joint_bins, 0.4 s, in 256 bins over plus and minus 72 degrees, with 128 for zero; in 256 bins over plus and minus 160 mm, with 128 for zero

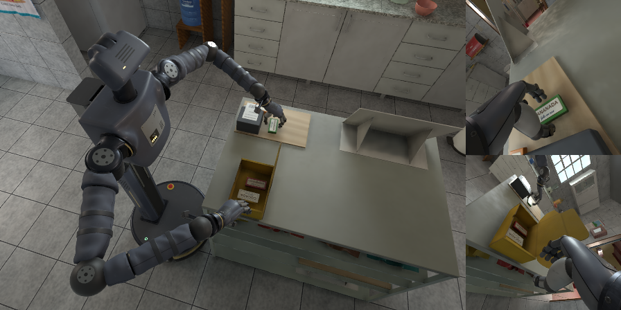R joints 75 71 -85 117 98 -30 -46, 504 -188 1033, 40 14 -90, 20 95 24, 39, tips 15 20 124, 21 74 125, 4 74 125, -13 75 121, -27 77 109. L joints 42 72 -60 101 49 -47 43, 536 409 906, -1 0 -100, -100 -7 1, 56, tips 15 -11 124, 24 -82 125, 6 -82 126, -10 -40 66, -21 -39 60. Torso joints 759. Base. Camera 586 -565 2002, -15 54 -83, 96 28 1

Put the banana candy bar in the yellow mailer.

128 128 128 128 128 128 128 105 128 128 128 128 128 128 128 128 128 128 128 128 128 128 128 126 126 127 126 126 130 129 150 128 128 128 128 128 128 128 128 128 128 128 128 128 128 128 128 128 128 128
